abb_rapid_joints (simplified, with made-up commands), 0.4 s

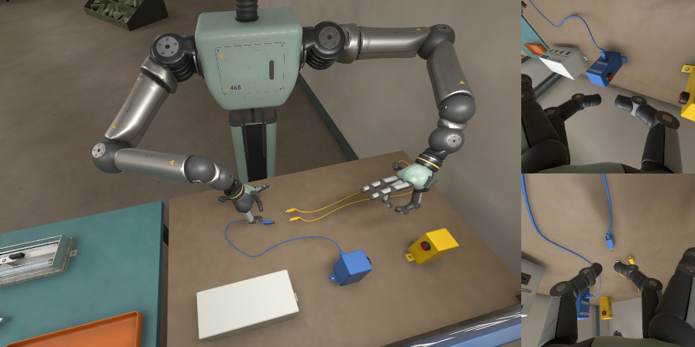R joints 59 37 -75 117 -70 -18 -8, 418 -15 916, 3 44 -90, -97 22 7, 17, tips 0 -18 145, 23 103 129, 0 16 146, -23 102 129. L joints 49 91 -61 111 -40 19 20, 516 372 1027, 44 -54 -72, 22 84 -50, 18, tips 0 19 129, 23 -103 129, 0 -17 131, -23 -103 129. Torso joints 798. Base. Camera 833 -24 1643, -63 3 -78, 9 99 -4
T_ROB_R: MoveAbsJ [58.8,37.3,-74.5,117.1,-70.4,-18.0,-8.2], v10, fine, tool0;
T_ROB_R: g_MoveTo 16.9;
T_ROB_R: Set_thumb [0.0,-18.1,145.2];
T_ROB_R: Set_index [23.0,102.6,129.2];
T_ROB_R: Set_middle [0.0,16.5,146.2];
T_ROB_R: Set_ring [-23.0,102.5,129.1];
T_ROB_L: MoveAbsJ [49.2,91.0,-60.6,110.8,-40.0,18.6,19.7], v10, fine, tool0;
T_ROB_L: g_MoveTo 17.6;
T_ROB_L: Set_thumb [0.0,18.5,128.9];
T_ROB_L: Set_index [23.0,-102.5,128.9];
T_ROB_L: Set_middle [0.0,-16.8,130.5];
T_ROB_L: Set_ring [-23.0,-102.5,128.9];
Set_torso [798.5];
Set_base [0.0,0.0,0.0];

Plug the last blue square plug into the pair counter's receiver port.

T_ROB_R: MoveAbsJ [58.0,37.1,-80.3,115.4,-67.5,-21.7,-17.8], v150, fine, tool0;
T_ROB_R: g_MoveTo 17.1;
T_ROB_R: Set_thumb [0.0,-18.5,144.7];
T_ROB_R: Set_index [23.0,102.6,129.4];
T_ROB_R: Set_middle [0.0,16.8,146.2];
T_ROB_R: Set_ring [-23.0,103.0,129.5];
T_ROB_L: g_MoveTo 17.5;
T_ROB_L: Set_thumb [0.0,18.9,128.5];
T_ROB_L: Set_index [23.0,-102.5,128.6];
T_ROB_L: Set_middle [0.0,-16.8,130.2];
T_ROB_L: Set_ring [-23.0,-102.5,128.6];
Set_base [0.1,0.0,0.0];
